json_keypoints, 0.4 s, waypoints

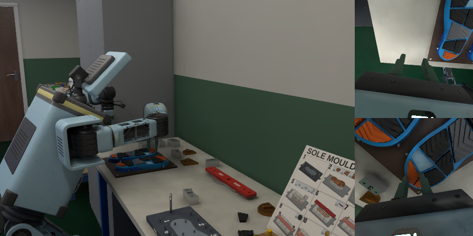R 531 72 42, 0 0 -100, -80 60 0, 29. L 362 250 124, 0 0 -100, -28 -96 0, 44. Base. Camera -315 -1472 584, 53 82 -21, 84 -55 -1
{"right": {"points": [532.0, 71.7, 162.1, 550.9, 57.4, 41.9, 512.1, 86.5, 42.2]}, "left": {"points": [361.6, 250.9, 244.3, 353.0, 219.8, 124.4, 370.9, 280.9, 124.2]}, "base": [0.0, 0.0, 0.000]}

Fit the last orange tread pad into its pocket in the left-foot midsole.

{"right": {"points": [532.0, 71.5, 161.0, 556.9, 52.7, 40.8, 506.1, 90.9, 41.1]}, "left": {"points": [361.6, 250.7, 244.2, 353.0, 219.6, 124.3, 370.9, 280.7, 124.1]}, "base": [-0.1, 0.0, 0.000]}
